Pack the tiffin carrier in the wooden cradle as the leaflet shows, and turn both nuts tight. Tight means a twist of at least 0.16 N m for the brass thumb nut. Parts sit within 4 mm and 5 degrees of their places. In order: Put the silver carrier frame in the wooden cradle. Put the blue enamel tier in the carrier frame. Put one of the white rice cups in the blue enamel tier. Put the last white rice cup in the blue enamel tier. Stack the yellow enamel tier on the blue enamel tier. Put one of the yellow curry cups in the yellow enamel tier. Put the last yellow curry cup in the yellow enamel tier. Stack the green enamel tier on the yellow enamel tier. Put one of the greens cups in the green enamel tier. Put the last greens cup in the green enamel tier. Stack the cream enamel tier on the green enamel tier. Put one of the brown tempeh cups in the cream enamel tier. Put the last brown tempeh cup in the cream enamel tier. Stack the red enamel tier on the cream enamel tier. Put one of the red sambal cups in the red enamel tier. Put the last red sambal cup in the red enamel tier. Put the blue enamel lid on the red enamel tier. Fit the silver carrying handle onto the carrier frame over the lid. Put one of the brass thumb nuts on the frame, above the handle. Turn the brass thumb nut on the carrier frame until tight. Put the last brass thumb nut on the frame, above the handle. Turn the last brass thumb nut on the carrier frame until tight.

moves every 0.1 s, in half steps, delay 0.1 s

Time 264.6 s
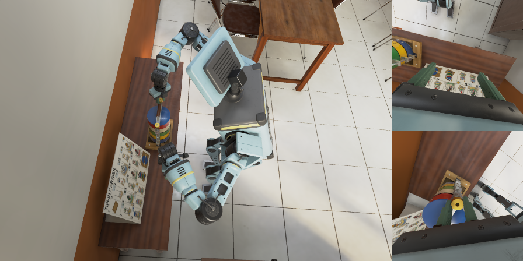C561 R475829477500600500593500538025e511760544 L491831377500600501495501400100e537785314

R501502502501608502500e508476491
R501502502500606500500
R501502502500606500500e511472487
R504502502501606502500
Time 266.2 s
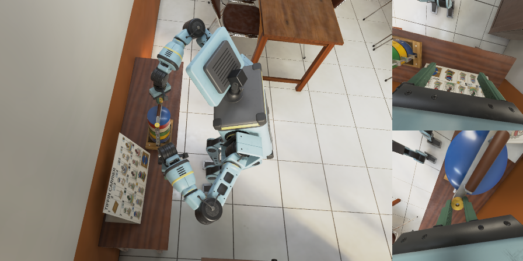C561 R475829478500600500407500464025e517746537 L491831377500600501495501400100e537785314

R503502501500604500500
R502502499502574499500
R502502499502532499500
hold
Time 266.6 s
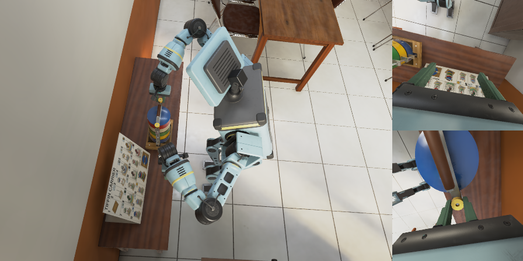C561 R475829478500600500401500516025e518743534 L491831377500600501495501400100e537785314

R502502499500500500500
hold
R502502499500500500510
R502502499500498500509
hold
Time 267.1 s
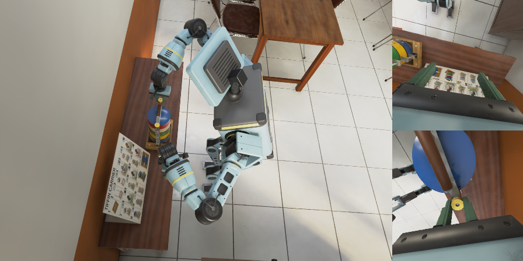C561 R475829478500600500402500517034e518743534 L491831377500600501495501400100e537785314

hold
hold
R500500500500490500500
R500500500500474500500e489522518
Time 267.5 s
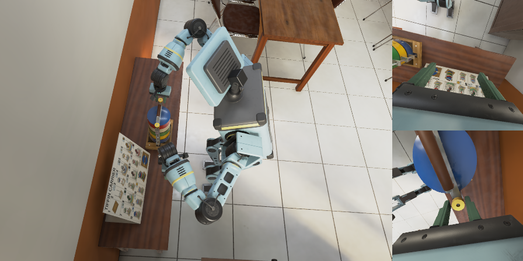C561 R475829477500600500401500511034e518743534 L491831377500600501495501400100e537785314

R500502500500442500500e477548536
R498502501500412500500
R497500502500396500500
R500500500500392500500
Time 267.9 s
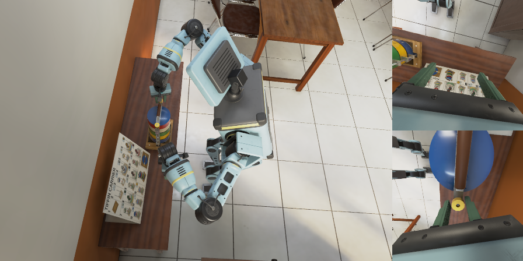C561 R475829478499600500415500448034e514752541 L491831377500600501495501400100e537785314

R500498500501390497500e489528513
R500500500501390497500
R499500498500390500500e492524509
R500500500500390500500
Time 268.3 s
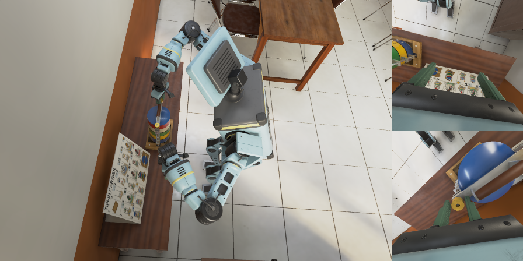C561 R475829478499600500481500402034e511758544 L491831377500600501495501400100e537785314

R500500500500390500500e492522507
R500500500499392498500
R500500500501392497500e494518506
R500500500502390499500
